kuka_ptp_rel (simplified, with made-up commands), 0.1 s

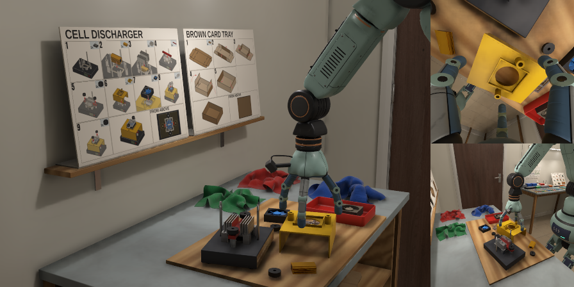R joints 10 21 113 3 38 66, 417 -73 94, -1 1 -100, 21 -98 -1, 135, tips 0 -76 147, 66 38 147, -66 38 147. Torso joints 262. Base. Camera -24 1043 495, 52 -83 -20, -85 -53 -1

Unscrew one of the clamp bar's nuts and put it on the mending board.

PTP_REL {A1 -0.47, A2 -1.16, A3 -0.57, A4 -0.14, A5 1.61, A6 3.75}
GRIP(118.5)
SET_thumb({thumb_x 0.0, thumb_y 3.2, thumb_z -0.6})
SET_index({index_x -3.0, index_y -2.4, index_z -0.7})
SET_middle({middle_x 4.0, middle_y -2.1, middle_z -0.6})
